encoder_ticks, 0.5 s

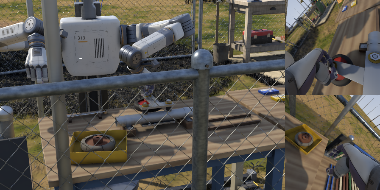R joints 99 47 -80 101 -111 82 -127, 609 -205 223, 0 0 -100, 100 0 0, 45, tips 15 17 124, 24 76 126, 6 77 125, -10 40 66, -21 39 59. L joints 107 32 -113 95 116 -110 -160, 465 209 101, 0 0 -100, 77 -64 0, 5, tips 18 -33 106, 18 -60 108, 7 -45 63, -10 -42 56, -22 -42 51. Torso joints 593. Base. Camera 2090 -86 651, -94 16 -31, 17 98 -2
3171,2587,1134,3195,786,2986,608,45,15,17,124,24,76,126,6,77,125,-10,40,66,-21,39,59,3261,2407,767,3129,3363,791,222,5,18,-33,106,18,-60,108,7,-45,63,-10,-42,56,-22,-42,51,593,0,0,2048

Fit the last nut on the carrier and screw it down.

3170,2588,1133,3197,785,2986,609,45,15,17,124,24,76,126,6,77,125,-10,40,65,-21,39,58,3252,2493,759,3051,3571,931,639,11,18,-28,106,18,-63,107,7,-45,64,-10,-42,56,-21,-41,51,595,0,0,2048
